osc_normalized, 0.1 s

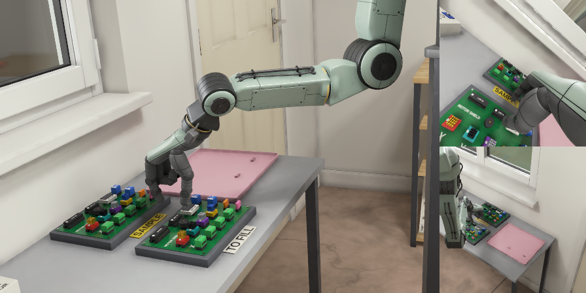R 356 425 80, 0 0 -100, 91 41 0, 25, tips 19 25 149, 20 87 151, 8 52 88, -13 48 79. Camera -623 1045 576, 75 -58 -32, -64 -77 -9

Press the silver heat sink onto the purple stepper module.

[0.026, -0.025, 0.039, 0.000, 0.000, 0.000, 0.53, 0.000, 0.000, 0.000, 0.000, 0.000, 0.000, 0.000, 0.000, 0.000, 0.000, 0.000, 0.000]
